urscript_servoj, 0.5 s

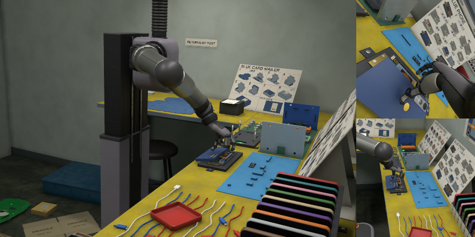R joints 88 47 53 134 22 75 -70, 383 -84 43, 1 -2 -100, 100 -4 1, 43, tips 13 -1 102, 13 73 99, 5 36 62, -8 34 56. Torso joints 808. Base. Camera 831 -1435 515, -42 88 -24, 90 44 4
servoj([1.5441, 0.8126, 0.9207, 2.3341, 0.3760, 1.3008, -1.2140])
rq_move(120)
set_thumb([0.013, -0.001, 0.102])
set_index([0.013, 0.073, 0.099])
set_middle([0.005, 0.036, 0.062])
set_ring([-0.008, 0.034, 0.056])
set_torso([0.808])
set_base([0.000, 0.000, 0.0000])

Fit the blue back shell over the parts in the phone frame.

servoj([1.5502, 0.8392, 0.9244, 2.3387, 0.3842, 1.2670, -1.2230])
rq_move(139)
set_thumb([0.012, 0.006, 0.095])
set_index([0.013, 0.072, 0.094])
